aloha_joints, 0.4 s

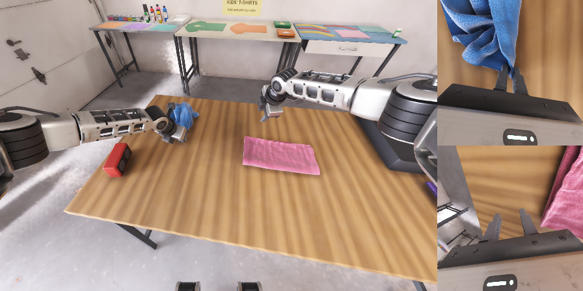R joints 83 23 -102 53 81 -51 -61, 668 -182 101, 43 6 -90, -89 -12 -43, 40. L joints 74 30 -102 68 69 -41 29, 606 159 18, 44 -16 -88, -36 -93 -1, 12. Torso joints 447. Base. Head 0 48. Camera 118 0 519, 67 0 -74, 0 -100 0
[1.284, 0.518, -1.783, 1.192, 1.198, -0.712, 0.513, 0.11, 1.453, 0.396, -1.778, 0.927, 1.420, -0.897, -1.072, 0.36, 0.447, 0.000, 0.000, 0.000, 0.001, 0.839]

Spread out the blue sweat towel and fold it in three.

[1.276, 0.518, -1.776, 1.163, 1.229, -0.704, 0.468, 0.04, 1.453, 0.393, -1.777, 0.922, 1.422, -0.898, -1.075, 0.36, 0.447, 0.000, 0.000, 0.000, 0.001, 0.839]
